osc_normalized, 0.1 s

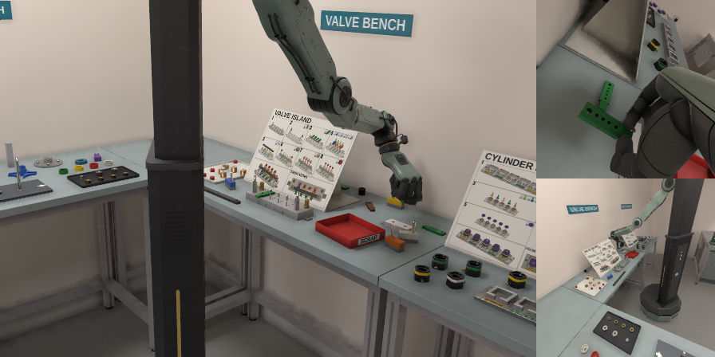R 564 313 66, 0 0 -100, 37 -93 0, 3, tips 22 39 128, 24 69 131, 8 54 76, -13 52 67. Base. Camera -63 -1244 666, 12 94 -31, 99 -12 3

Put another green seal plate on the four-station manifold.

[0.000, 0.001, 0.006, 0.000, 0.000, 0.000, 1.00, 0.000, 0.000, 0.000, 0.000, 0.000, 0.000, 0.000, 0.000, 0.000, 0.000, 0.000, 0.000, 0.000, 0.000, 0.000]
